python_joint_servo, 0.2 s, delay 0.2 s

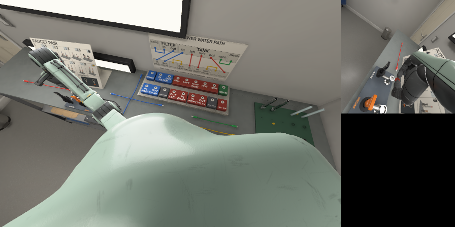R joints -31 50 69 10 -84 -16, 708 441 1073, 0 0 -100, 66 75 0, 3, tips 22 38 129, 24 69 132, 8 52 85, -13 49 75. Torso joints 684. Base. Camera 86 -20 1641, 38 -14 -91, -34 -94 0
arm.servo_j([-0.541, 0.879, 1.203, 0.180, -1.460, -0.273])
arm.gripper.move(0.003)
arm.move_thumb(0.022, 0.038, 0.129)
arm.move_index(0.024, 0.069, 0.132)
arm.move_middle(0.008, 0.052, 0.085)
arm.move_ring(-0.013, 0.049, 0.075)
torso.move(0.684)
base.move(0.000, 0.000, 0.000)

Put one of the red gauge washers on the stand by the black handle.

arm.servo_j([-0.542, 0.932, 0.970, 0.186, -1.283, -0.305])
arm.gripper.move(0.000)
arm.move_thumb(0.023, 0.041, 0.128)
arm.move_index(0.025, 0.066, 0.130)
